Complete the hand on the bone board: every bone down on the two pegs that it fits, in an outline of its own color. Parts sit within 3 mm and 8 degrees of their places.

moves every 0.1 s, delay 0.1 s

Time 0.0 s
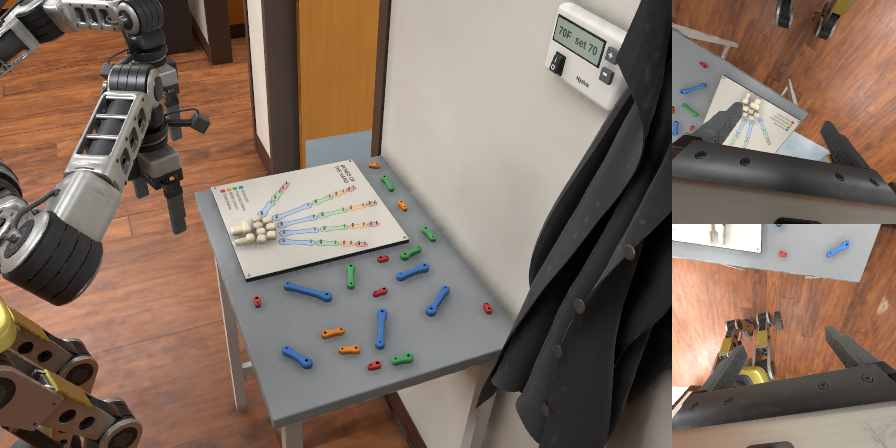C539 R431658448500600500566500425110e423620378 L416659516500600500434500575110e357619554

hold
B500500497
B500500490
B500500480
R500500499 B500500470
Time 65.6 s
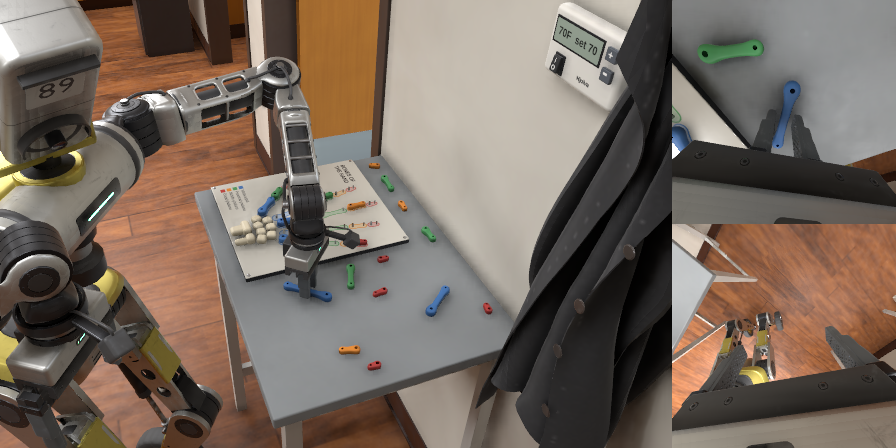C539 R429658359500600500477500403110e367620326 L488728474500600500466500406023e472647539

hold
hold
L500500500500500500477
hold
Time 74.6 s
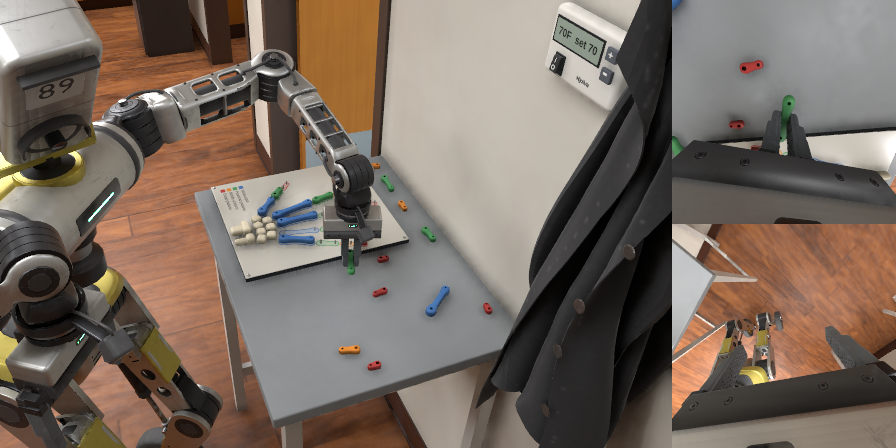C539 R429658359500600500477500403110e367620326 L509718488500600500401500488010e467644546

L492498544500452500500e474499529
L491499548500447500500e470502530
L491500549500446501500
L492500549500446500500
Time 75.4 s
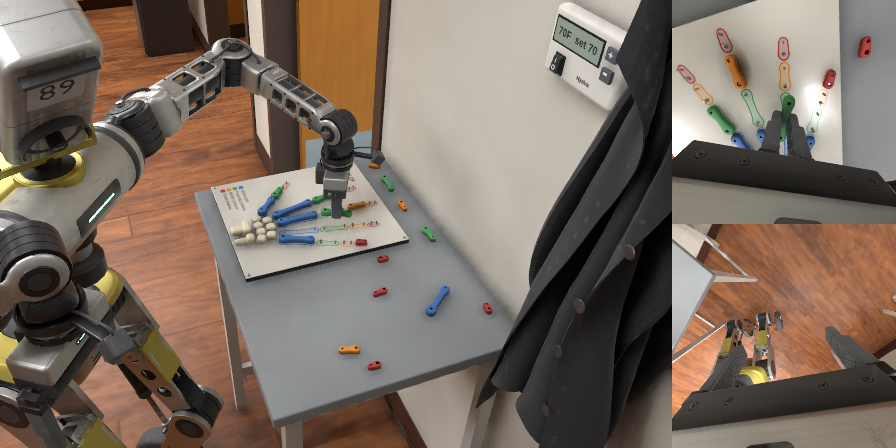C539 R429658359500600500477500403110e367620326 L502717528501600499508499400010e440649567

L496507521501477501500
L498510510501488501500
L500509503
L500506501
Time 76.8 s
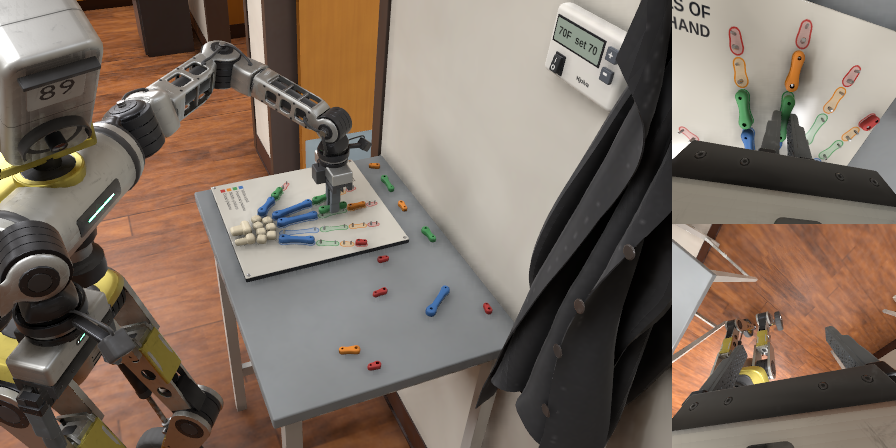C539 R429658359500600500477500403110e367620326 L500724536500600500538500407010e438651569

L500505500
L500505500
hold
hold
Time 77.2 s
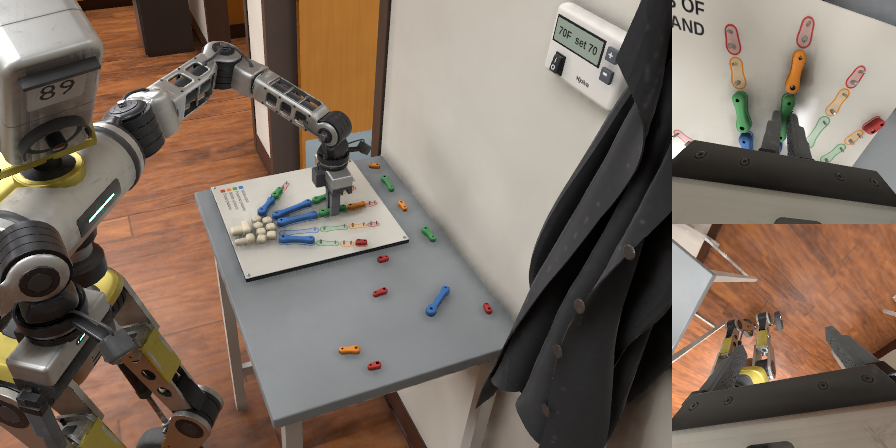C539 R429658359500600500477500403110e367620326 L500725536500600500538500407010e439651568

L500501501500500500510
L500501501500500500509
hold
hold
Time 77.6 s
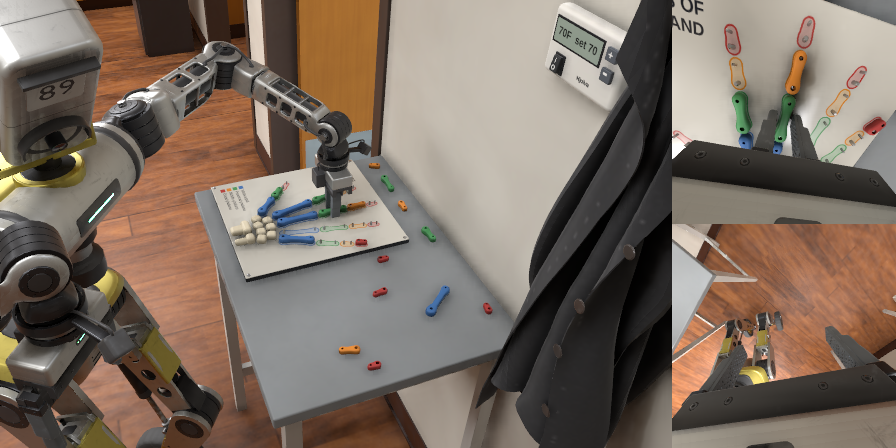C539 R429658359500600500477500403110e367620326 L500726536500600500538500407019e439651568

hold
hold
L500490500
L500481499
L502480494
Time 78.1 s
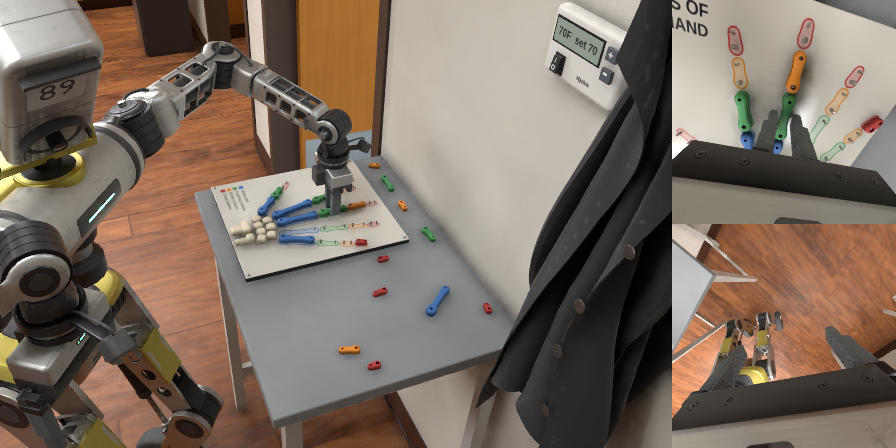C539 R429658359500600500477500403110e367620326 L500722536501600500538500407019e438651569

L505485487e508493495
L511491472500499500500e522489489
L517496457500497500506e534487481
L520499447500497501500
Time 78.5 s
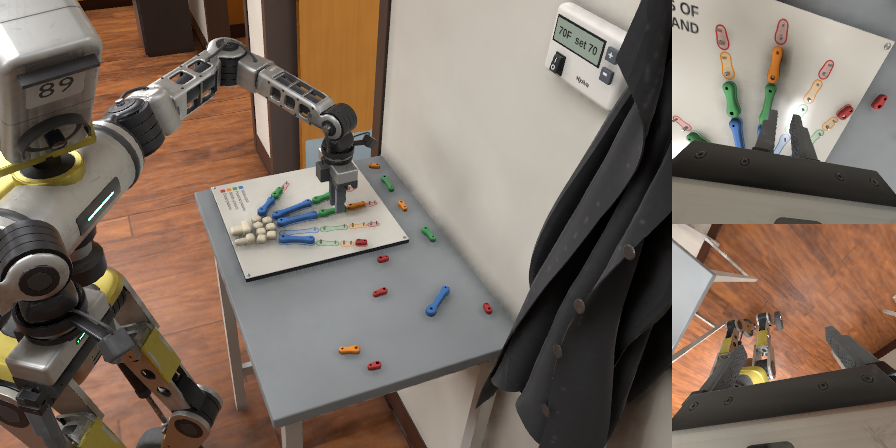C539 R429658360500600500477500403110e367620326 L505717525501600500539500408024e446647564

L522499442500497500500
L523500440499497500500
L523500440499496500500
L523500441500496500500
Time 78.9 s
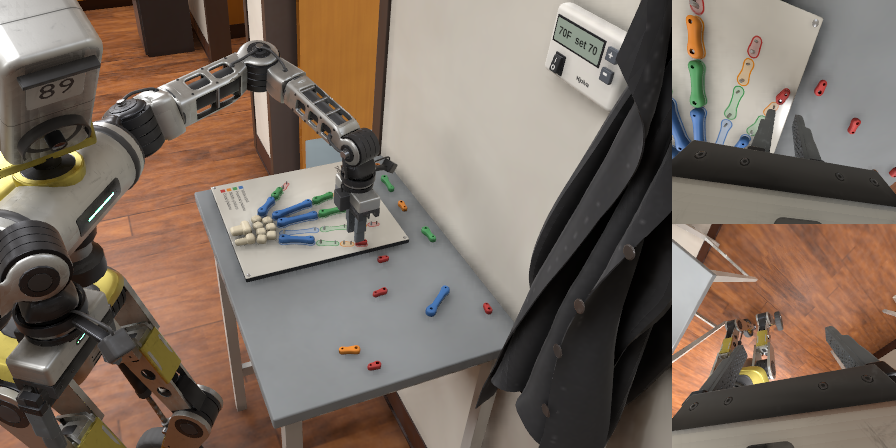C539 R429658359500600500477500403110e367620326 L515717499500600500544500410025e465643548

L522500442500497500500
L519502450500498500500e524499457
L515504460500498499500e518501463
L509507475e510504477
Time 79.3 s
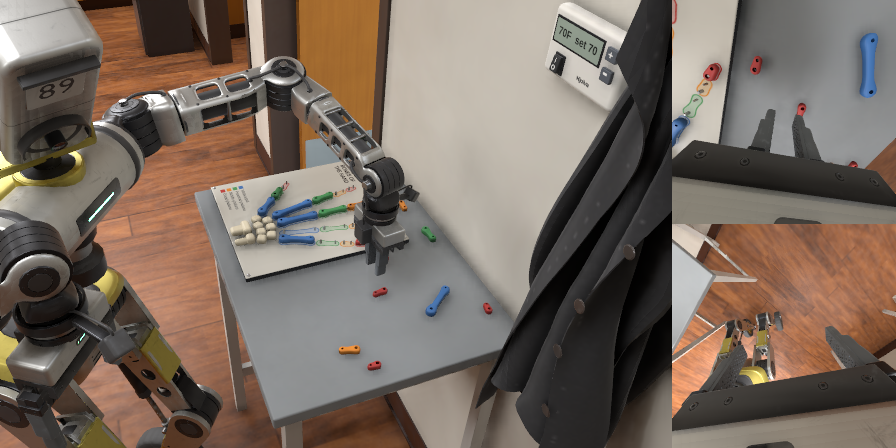C539 R429658359500600500477500403110e367620326 L523718477500600500548501412025e477643529

L504509488e505504488
L502508497
L501506500
hold
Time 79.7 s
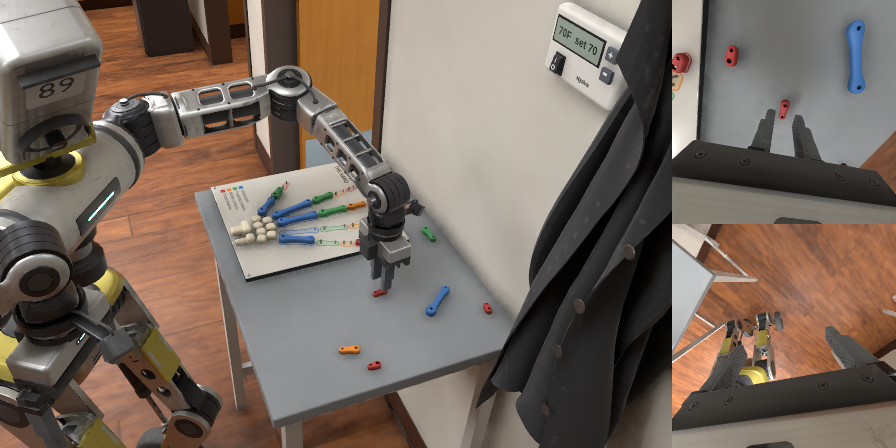C539 R429658359500600500477500403110e367620326 L525721474500600500548500412025e479645525

hold
L500500500
hold
L500501500
L500507500
L500513500
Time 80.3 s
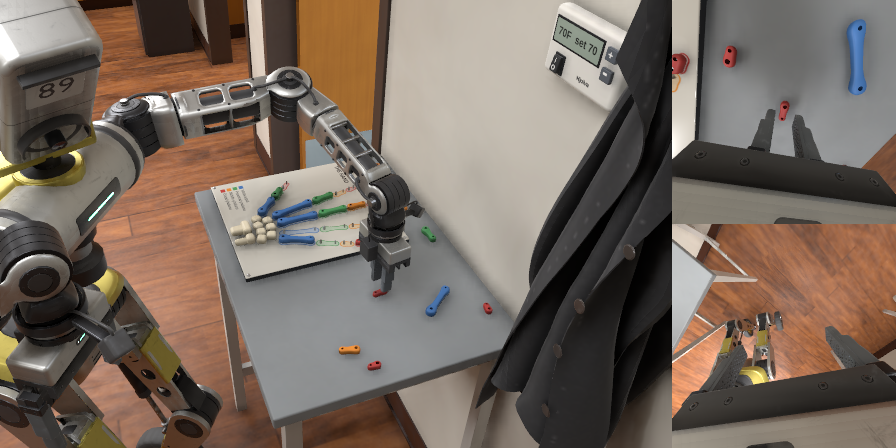C539 R429658359500600500477500403110e367620326 L525723474500600500548500412025e479646525

L500515500
L499513500
L500508500
L500504500
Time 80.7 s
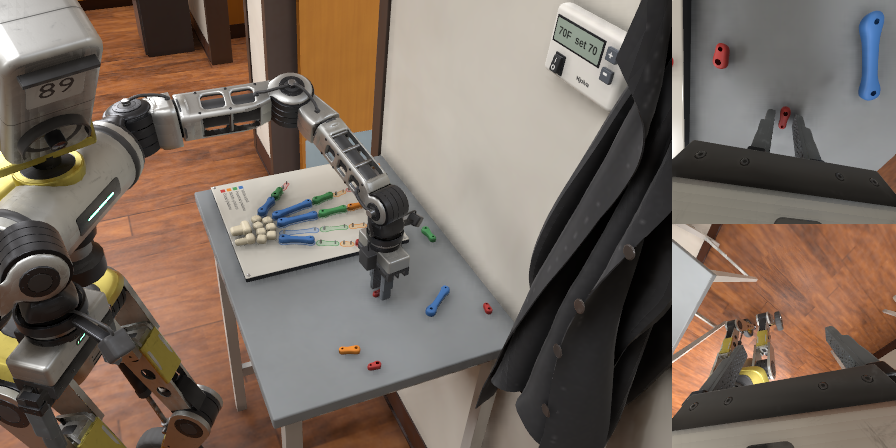C539 R429658359500600500477500403110e367620326 L525728474500600500548500412025e479648524

hold
hold
L500500500500500500475
hold
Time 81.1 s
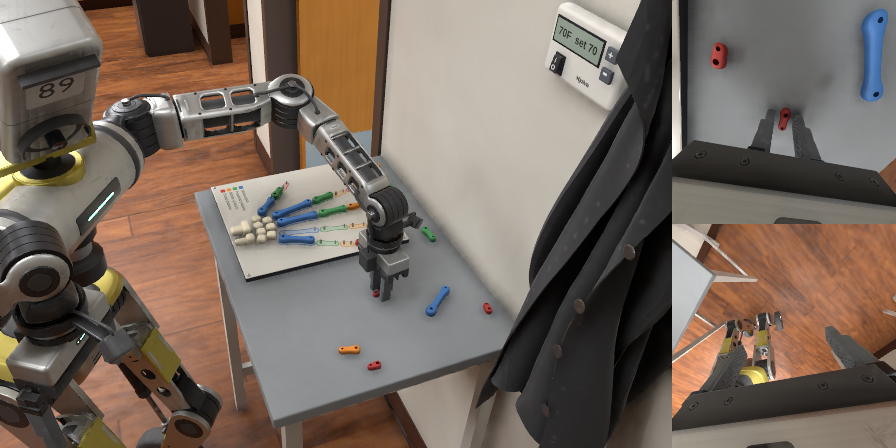C539 R429658359500600500477500403110e367620326 L525728474500600500548500412014e479648524

hold
hold
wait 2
L500487500
L500475501
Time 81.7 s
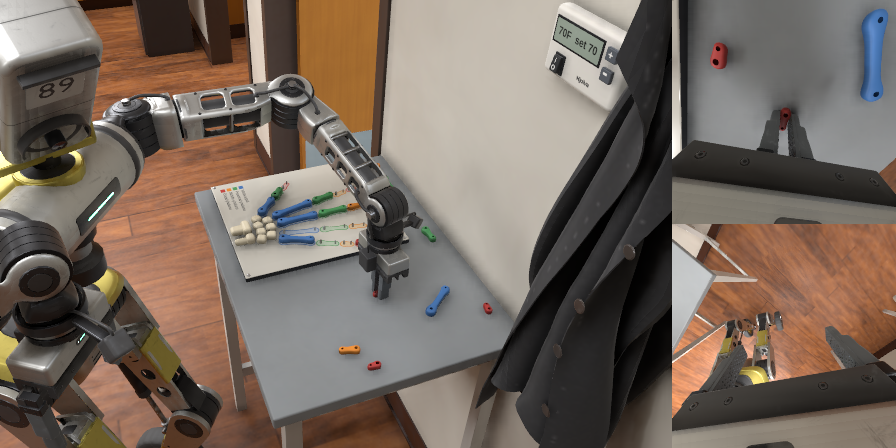C539 R429658359500600500477500403110e367620326 L525727474500600500548500412013e479648525

L498474505500503500500
L493481511500508501500
L485488524500519501500
L478494538500530500500
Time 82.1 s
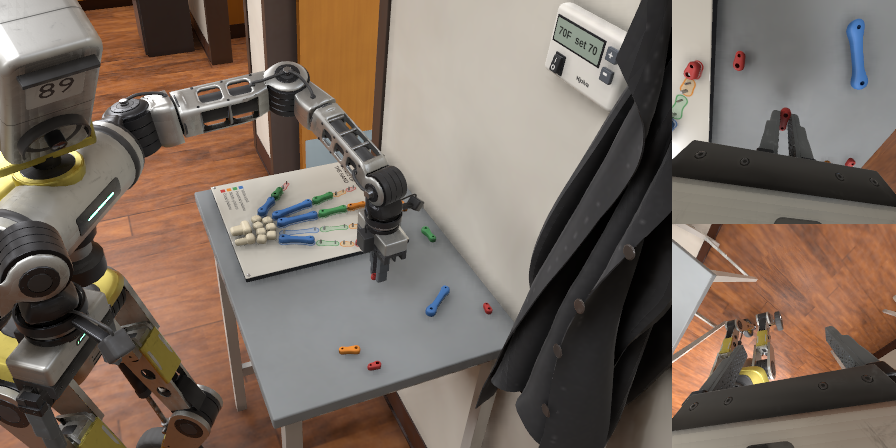C539 R429658359500600501477500403110e367620326 L521718479500600500534500406013e476643532

L472498547500537500500
L470500550500540501500
L469500552500541501500
L469500552500542500500e457503543
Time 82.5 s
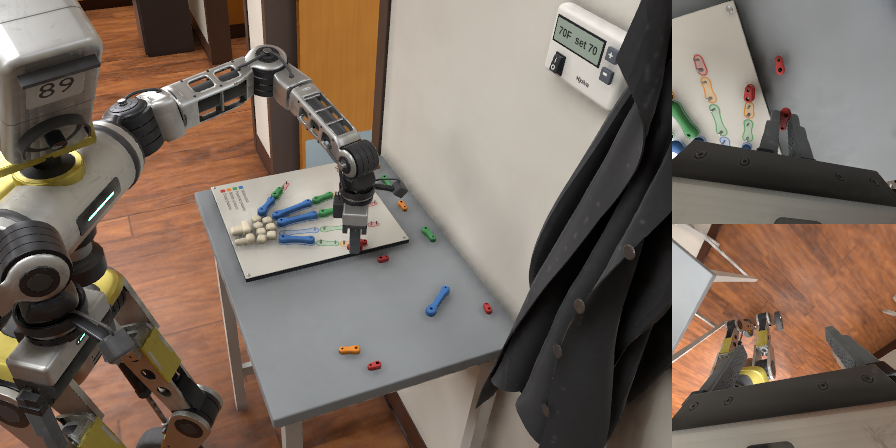C539 R429658359500600501477501403110e367620326 L508717501500600500477500403013e461645553

L469500552500542500500
L469500552500542501500
L469500552501542501500
L469500552501542500500
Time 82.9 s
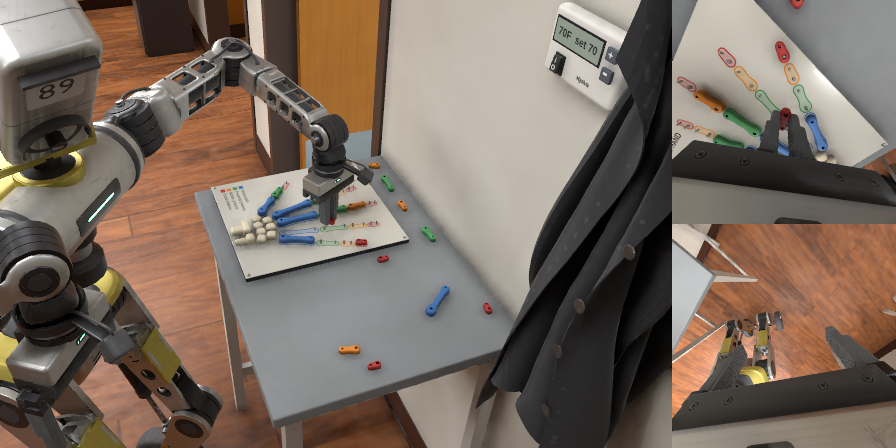C539 R429658359500600501477501403110e367620326 L495717523500600500424500435013e439649568

L469500552500542500500
L468500552500542501500
L469501552501542500500
L470501550501541500500e451517502
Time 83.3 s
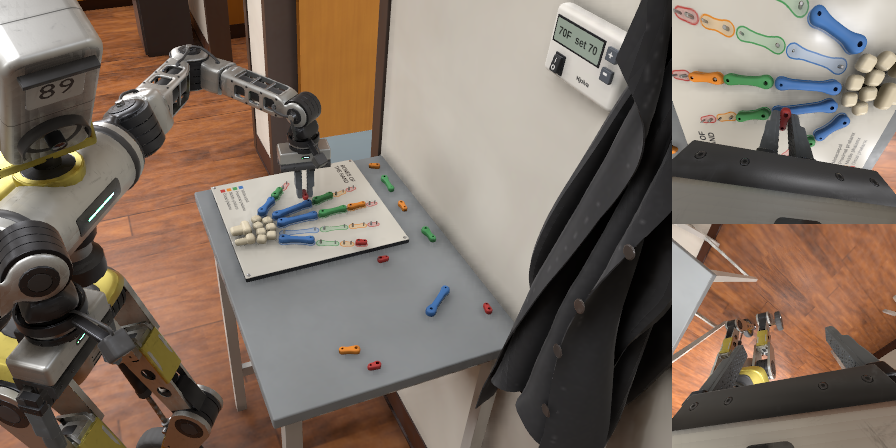C539 R429658359500600501477501403110e367620326 L481717546500600500400500493013e414657574

L474502543501535501500
L480505534500528501500
L487508522500518500500
L494509511500510500500
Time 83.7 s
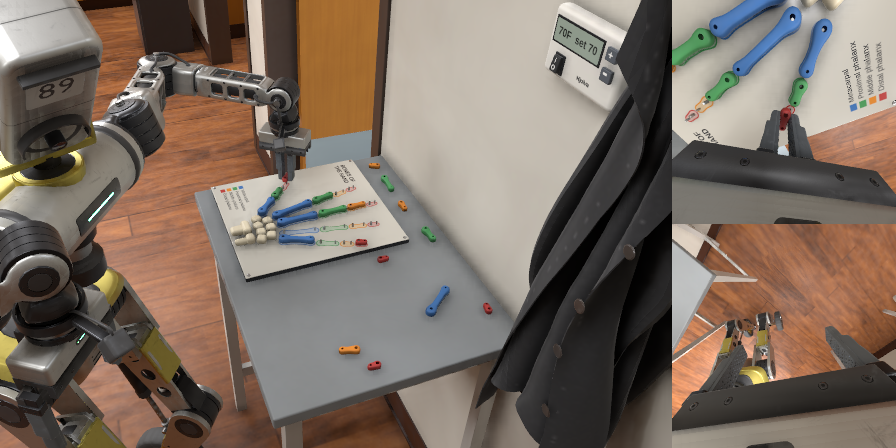C539 R429658359500600500477500403110e367620326 L471719561500600500406500534013e400661573

L498508504
L500506500
L500504499
hold
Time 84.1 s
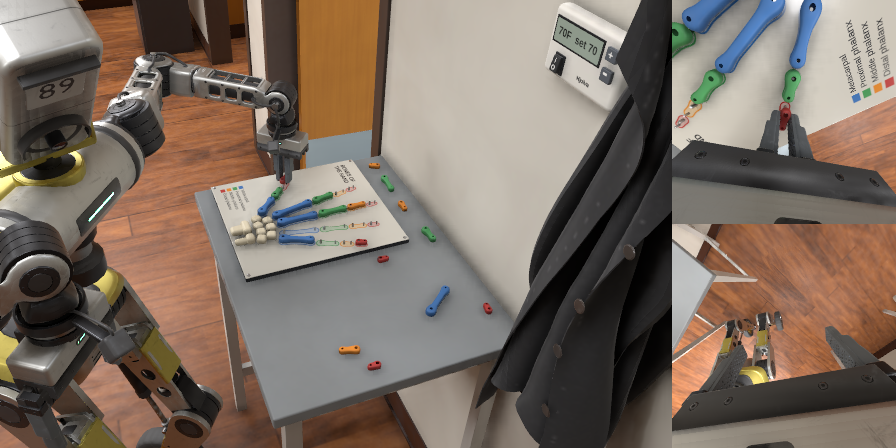C539 R429658359500600500477500403110e367620326 L471722562500600500407500537013e400660573

L501500500
hold
hold
L500501500
L500502500
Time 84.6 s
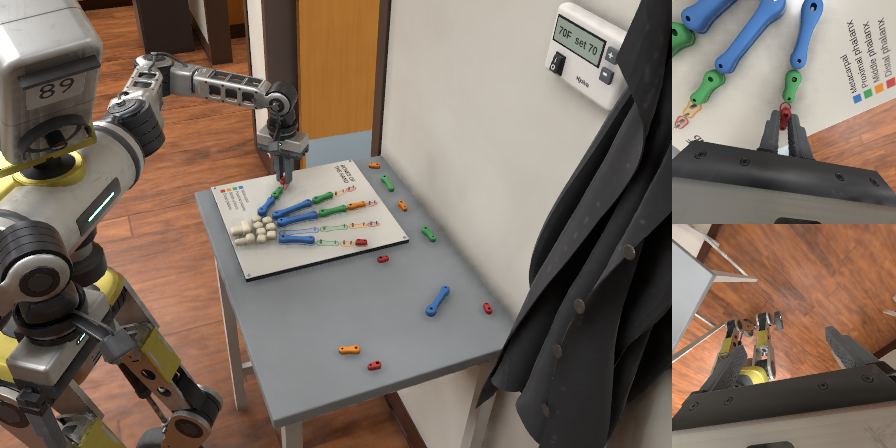C539 R429658359500600500477500403110e367620326 L471722562500600500407500537013e400660573

L500504501
L501505501
L500506500
L500506499
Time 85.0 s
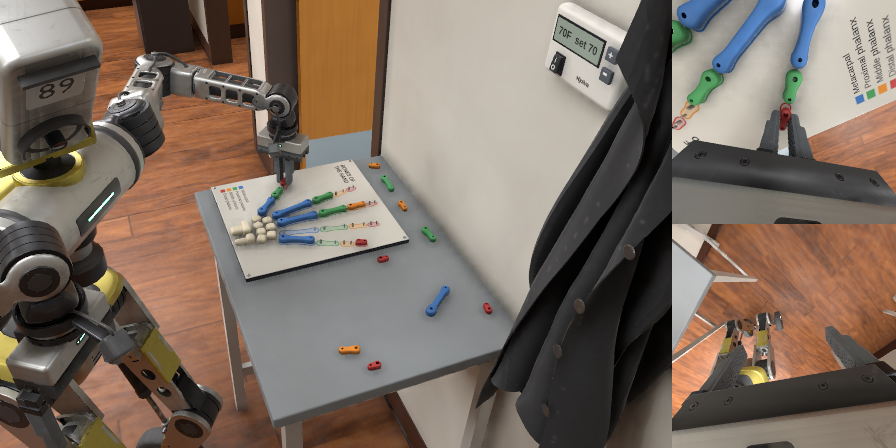C539 R429658359500600500477500403110e367620326 L471724562500600500407500537013e401660574

L500506500e500505499
Le500505499
L500501500
hold
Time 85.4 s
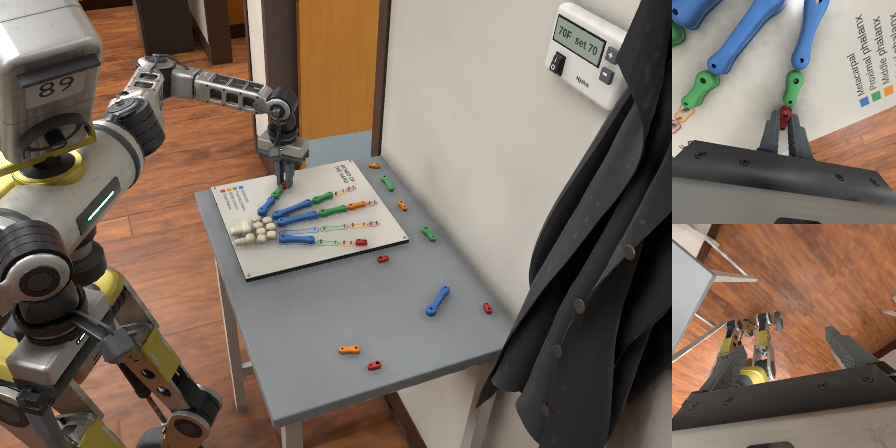C539 R429658359500600500477500403110e367620326 L471725562500600500407500537013e400661573

hold
L500500500500501500510
L500500500500501500509
hold
hold
